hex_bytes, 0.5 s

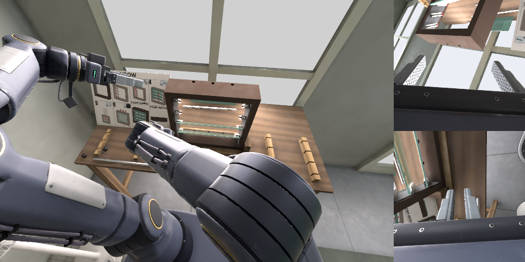R -90 538 338, 17 90 41, -12 43 -89, 16. L -198 310 445, 74 54 41, -63 32 71, 110. Base. Camera 751, 0 78 63, 100 0 0

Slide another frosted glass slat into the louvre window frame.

7F77EE814800800800DBD7FA81E8127FE7FA807002C48B409A3
